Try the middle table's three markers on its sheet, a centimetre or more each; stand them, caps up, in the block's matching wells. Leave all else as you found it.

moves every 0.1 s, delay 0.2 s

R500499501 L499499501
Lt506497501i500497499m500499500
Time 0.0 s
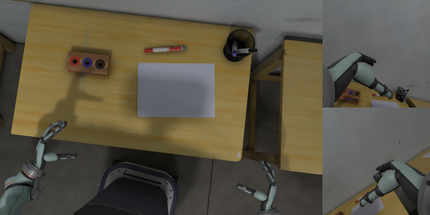C585 R563779222428514569568489573081t513490603i518589604m503590605e578745110 L430763247593520533524535410080t513510603i518411604m503411605e360771149

Lt531478501i501492497m500492499
R499498500 L500499500t548452489i503479488m500481496
Lt542431472i504474481m500470487
Lt510425460i504477481m500472483
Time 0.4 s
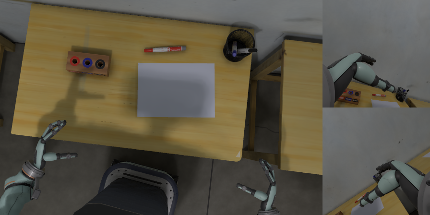C585 R563779222428513569568489573081t513490603i518589604m503590605e578745110 L430763247593520533524535410080t532500605i518406602m503405605e359771149

Lt487445467i502488488m500485489
Lt484473484i501495495m500491492
Lt491492497i500501501m500496497
Lt497499500i499515509m500507505
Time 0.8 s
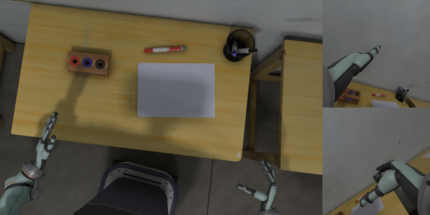C585 R563778222428513569568489573081t513490603i518589604m503590605e578745110 L430763247593520533524535410027t556419565i522383586m503376590e360771149

Lt500501501i498535510m501530513
Lt501502502i498543501m501547508
Li498532494m501543498
Lt502502501m500526494
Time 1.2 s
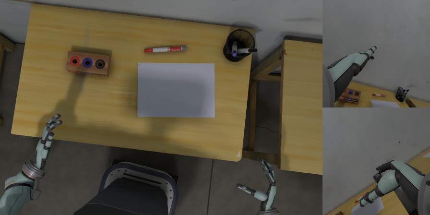C585 R563778222428513569568489573081t513490603i518589604m503590605e578745110 L430763247593520533524535410003t552417565i520408596m504393599e360771149

Lt500501501i500505497
Lt501502501m500504498
Li500501499
R497499507499499497500t500506501i500494501m500494500 L500502505499501500500
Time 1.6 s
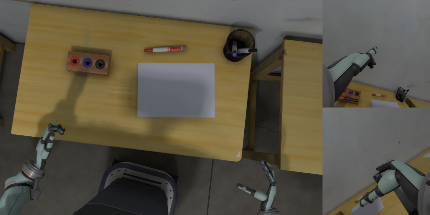C585 R563778222428513569568489573081t513490603i518589604m503590605e578745110 L430763247593520533524535410000t553418566i519432589m504428594e360771149

R493498517498498493500t500511501i500489501m500488500 L502505511496502501500
R488497530496497488500t500511501i500487501m500488500 L505509519494504502500
R484496541494495483500t500512500i500489500m500488500 L508511527492506502500
R481493549493493479500t500511500i500489500m500488500 L512505533491508502500
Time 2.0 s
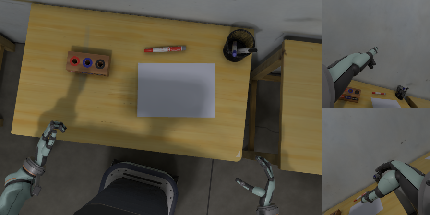C585 R560778228428523566564485575067t513499605i518578606m503579605e580748115 L431766251593522528521531407000t554420567i519432588m504429593e362774154

R478490553492493475500t500512500i500490500m500488500 L517495536491509502500
R478486550492493473500t500507500 L519484537492508503500
R480481545493493472500t501516498i500491499m500495499 L517474537494505503500
R484477538494493471500t500501500i500497500m500498500 L512470538495500503500
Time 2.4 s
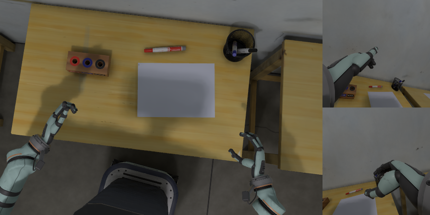C585 R553777248434550556551475582044t513511605i518567606m503567605e584749130 L437766264595527514509520403000t554420567i519432588m504429593e364779170

R486474532494494471500t500502500i500498500m500497500 L505471540495496504500
R488471527495495471500t501517496i500487497m500492499 L500471540496494504500e514494548
R490468523496495471500t500501500i500499500m500498500 L496470538497492503500
R492466519497496472500 L495472532497491502500
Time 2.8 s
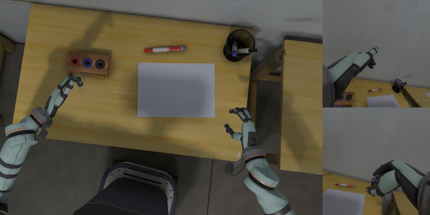C585 R547768264457578545530466589033t513517604i518562605m503563605e589741154 L442754282594533512508512401000t554420567i519432588m504429593e368779195

R494465516497497473500 L494476526498492501500
R496470512498497477500 L495480520499493500500
R498477508499498483500 L497485514500495500500
R499486504499499491500t500499500 L498491507500497500500
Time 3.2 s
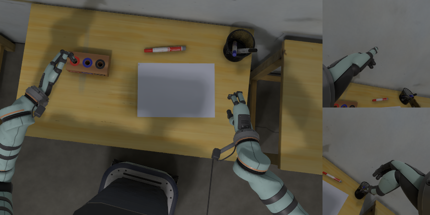C585 R545755272490592539509462592030t513518604i518561605m503561605e590729171 L440744296591536521519508402000t554420567i519432588m504429593e373774211

hold
R500498499500500499500 L500498499
hold
hold
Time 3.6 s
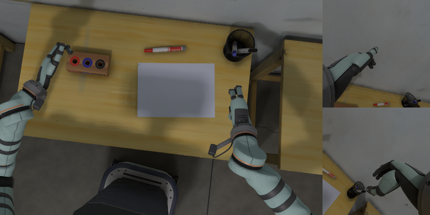C585 R545751274501593537503463593031t513517604i518561605m503561605e589725176 L439741300590536524523508403000t554420567i519432588m504429593e375773216

R499498499
hold
L499497498
hold
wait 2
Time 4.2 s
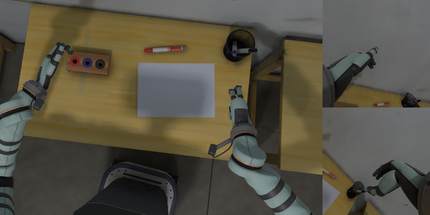C585 R545750274502593537503463593031t513517604i518561605m503561605e588725177 L439741299590536524523508403000t554420567i519432588m504429593e375773216

B500505506
B498516521
B496530538
B494540551
B494545557
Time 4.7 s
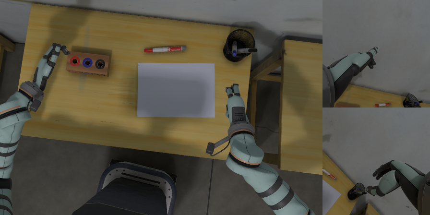C585 R541751277500593537501463593031t513517604i518561605m503561605e585725181 L435740299589537527526508404000t554420567i519432588m504429593e370773214

B494543554
B496534543
B498520525
hold
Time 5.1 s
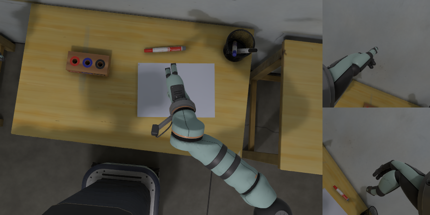C585 R498750290495593537485463592031t513517604i518561605m503561605e561725202 L389741295584536541541508409000t554420567i519432588m504429593e343773200

hold
hold
hold
hold
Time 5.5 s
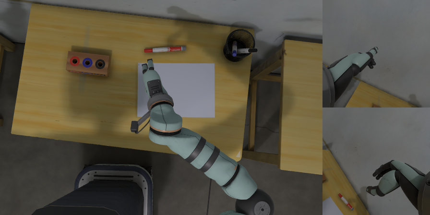C585 R491751292492593537482463591031t513517604i518561605m503561605e554725207 L382740292582537544545508411000t554420567i519432588m504429593e337773196

hold
hold
R502499498
hold
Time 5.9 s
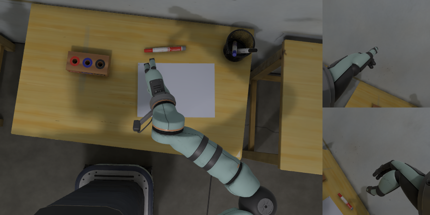C585 R489750293493593537481463591031t513517604i518561605m503561605e554725207 L380741293582536544545508411000t554420567i519432588m504429593e337773196

hold
R500500499 L500500499
R498503499e499508501 L498504499e497503500
R498508499e499516501 L498509499e494507501
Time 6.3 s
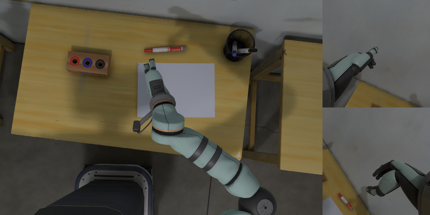C585 R490751292493593537481463591031t513517604i518561605m503561605e554725207 L381741292582536544545508411000t554420567i519432588m504429593e337773196

R499513499e499521502 L499514499e493512502
R501518499e500525502 L500517499e493516502
R501522500e500528502 L501521499e494520501
R501526500500500500500e500530502 L501526500e495522499
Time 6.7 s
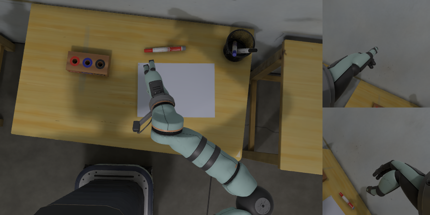C585 R489755292493593537481463591031t513517604i518561605m503561605e554731208 L380745292582536544545508411000t554420567i519432588m504429593e335776196

R500524499e500528502 L500524499500500500500e496521500
R499520498e500526503 L499520498e496520502
R499518498500500500500e501524503 L499518499e496520503
R500519499e501524504 L500519499e496520503
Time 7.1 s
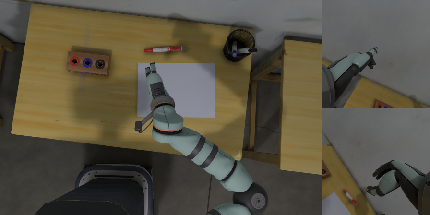C585 R489767293493593536481463591031t513517604i518561605m503561605e554743208 L381757293582536544545508411000t554420567i519432588m504429593e333785195

R500520500e501524504 L500520499e496520503
R500520499e501524504 L500520499e497521503
R500520499e501525504 L500520499500500500500e497521503
R500519499e501524504 L500519499e496520504
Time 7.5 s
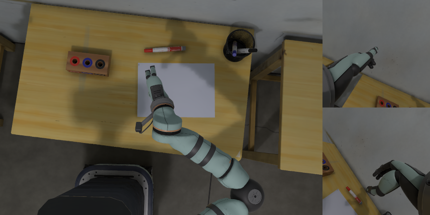C585 R489777293493593536481463591031t513517604i518561605m503561605e555757210 L381767293582536544545508411000t554420567i519432588m504429593e330797196

R500518499e501523504 L500518499e496520504
R500519499e501523504 L500519499e496520503
R500520499e501523504 L500519499e496520503
R500519499e501523505 L500519499e496520503
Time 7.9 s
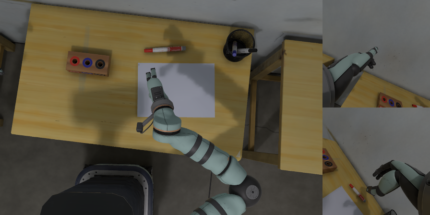C585 R489785293493593536481463591031t513517604i518561605m503561605e556765211 L381776293582537544545508411000t554420567i519432588m504429593e329804197

R500517499e502523505 L500518499e496520504
R500518499e502523505 L500518499e496521504
R500518499e502523506 L500517498e495520505
R500518498e502524506 L500518498e494520505
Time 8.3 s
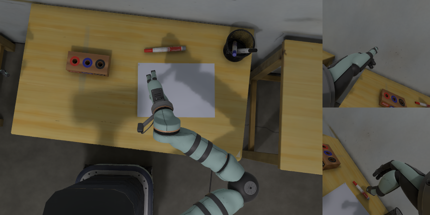C585 R489795293493593536481463591031t513517604i518561605m503561605e557775212 L381785293582537544545508411000t554420567i519432588m504429593e327813198

R500517498e502523506 L500518499e494520505
R500515498e502521507 L500515499e494519506
R500510499e502518507 L500510498e492516508
R500505498e501512505 L500504497e493509506
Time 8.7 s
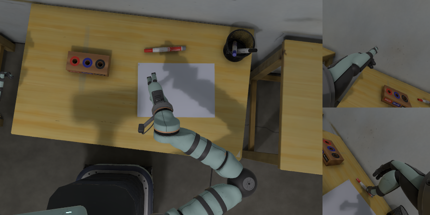C585 R489803293493593536481463591031t513517604i518561605m503561605e558785214 L381793293582537544545508411000t554420567i519432588m504429593e324822199

R500500498 Le496502502
R500497498501500500500 L500498498501500500500
R500499498
hold
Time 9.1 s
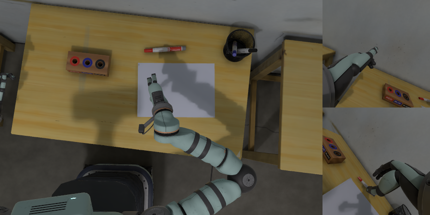C585 R489806293493593536481463591031t513517604i518561605m503561605e559789216 L381796293582536544545508411000t554420567i519432588m504429593e321826202

hold
R499506509498501499500 L500500500
R497512518496502499500
R496518526494503499500
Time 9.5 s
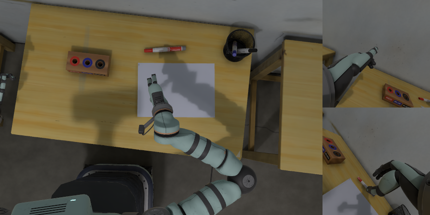C585 R489806292493593537481462591031t513517604i518561605m503561605e559789216 L381796292582536545545508411000t554420567i519432588m504429593e322826201

R495523534492504499500
R494528541491504498500
R493530546490505498500
R493529548490505498500
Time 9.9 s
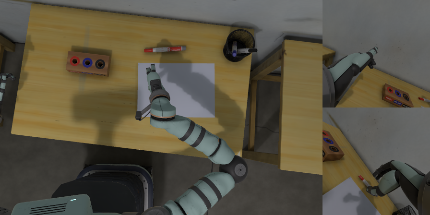C585 R488814304496596528485471595031t513517604i518561605m503561605e552794225 L381796292582536545545508411000t554420567i519432588m504429593e322826201

R493528547490505498500
R494526540492505498500
R495524531494504498500
R498521518497502499500
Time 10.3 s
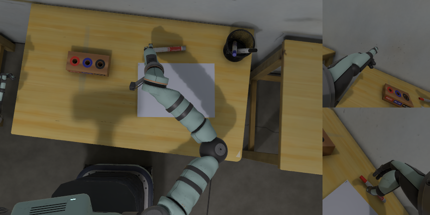C585 R485829326500599511492489599031t513517604i518561605m503561605e532798242 L380796292582536545545508411000t554420567i519432588m504429593e322826201

R500517507
R501510500
R501503499
hold
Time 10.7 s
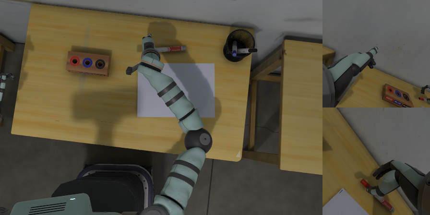C585 R484837333502600506494494600031t513517604i518561605m503561605e526800245 L380796292582536545545508411000t554420567i519432588m504429593e321826201

hold
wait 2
R500498498
R500497497
hold
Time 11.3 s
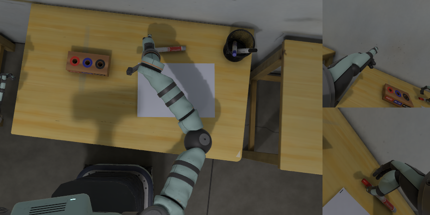C585 R484838333502600506494494600031t513517604i518561605m503561605e526800245 L380796292582536545545508411000t554420567i519432588m504429593e321826201

hold
hold
R501506500
R501514500
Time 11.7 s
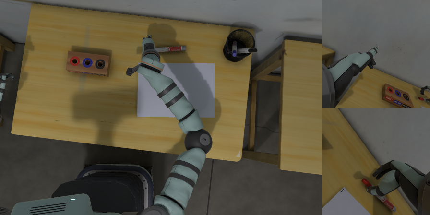C585 R484838333502600506494494600031t513517604i518561605m503561605e526800245 L380796292582536545545508411000t554420567i519432588m504429593e321826201

R500517500
R500515500
R501508499501500500500
hold
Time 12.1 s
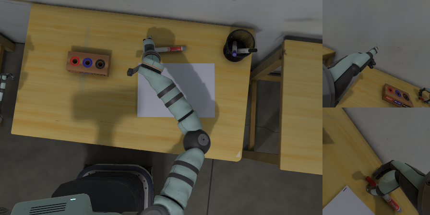C585 R484844333502600506494494600031t513517604i518561605m503561605e525803244 L380796292582536545545508411000t554420567i519432588m504429593e322826201

hold
R500499499
Rt500502500i500497500m500497500
Rt500505500i500495500m500495500
Ri500495500
Rt500504500i500494500m500495500
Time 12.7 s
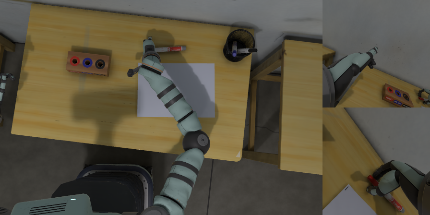C585 R484846333502600507494493600031t513517604i518561605m503561605e525804244 L380796292582536545545508411000t554420567i519432588m504429593e322826201

Rt500504500i500494500m500495500
Rt500504500i500494500m500495500
Rt500504500i500494500m500495500
Rt500504500i500494500m500495500
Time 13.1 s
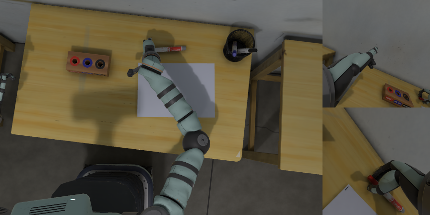C585 R484846333502600507494493600019t513522604i518554606m503554605e525804244 L380796292582536545545508411000t554420567i519432588m504429593e322826201

Rt500504500i500494500m500495500
Rt500501500i500498499m500499500
Rt500507498i500495498m500498499
Rt501514496i499491496m500496498
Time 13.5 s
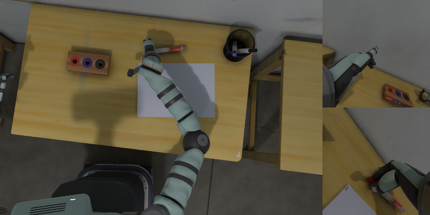C585 R484846333502600507494493600011t513525605i518548606m503549606e525804244 L380796292582536545545508411000t554420567i519432588m504429593e322826201

R501498499t502519493i499488495m500495497
R501490499
R500479498500500501500i499487495m500494497 L502498499
R499466495501501506500 L510498500500501498500
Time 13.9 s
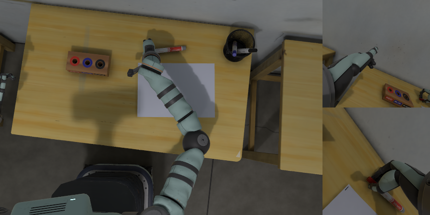C585 R484846333502600507494493600009t513526604i518547606m503549605e525804244 L380796292582536545545508411000t554420567i519432588m504429593e322826201

R498457492502503513500m501493497 L519498501501502496500
R496452485504505523500 L531497503501503494500
R493451479506507532500e527501481 L542497504501503492500
R493453477506508537500e526506477 L550497505501504491500
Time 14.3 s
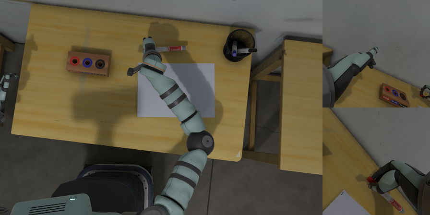C585 R483833332492599509497491600009t513527604i518547606m503549605e529800243 L385796293584534544544507410000t554420567i519432588m504429593e324828203

R492454477506508538500 L556497506502505489500
R491457477506508538500 L558497506502505488500
R490459476506508538500 L557497506501505489500
R489461476506508539500 L557497506501505489500
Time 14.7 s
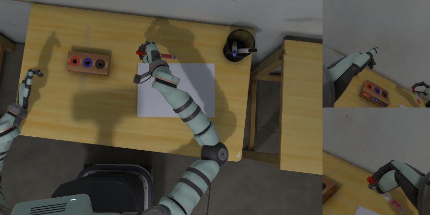C585 R478812323446582521516485598009t513526604i518547606m504549605e540803233 L406795295590520539539503408000t554420567i519432588m504429593e341836212

R488464477506508539500 L556497506502504488500e547507510
R487466477507508538500 L552497506502504489500e532500513
R486468477507508538500 L544498505501504491500e517494516
R486470477506508537500 L532498504501503493500e509492515
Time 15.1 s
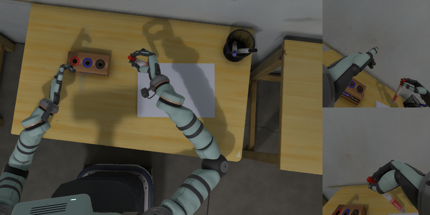C585 R473794314415538536535491593009t513526604i518547606m504549605e540816224 L432794298595503532532499405000t554420567i519432588m504429593e363841218

R486472479506508534500 L521499502501502495500e505494511
R488478483505507528500 L510499501e502496506
R492485488504504519500 L502499500e500498503
R496491494502502510500
